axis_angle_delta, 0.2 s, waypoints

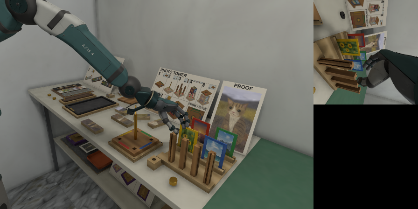R -68 -732 182, -56 -42 -71, 53 -84 8, 35, tips 15 23 124, 21 71 125, 4 74 125. Base. Camera -644 -469 535, 88 -26 -39, -26 -96 5

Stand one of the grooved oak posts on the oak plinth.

position: -1.9 -1.2 -0.5; rotation: -0.23 0.92 0.32 6.1; gripper: 3.9; thumb: 0.0 -0.3 0.0; index: 0.0 0.2 0.0; middle: 0.0 0.0 0.0
base: 0.0 0.0 0.0
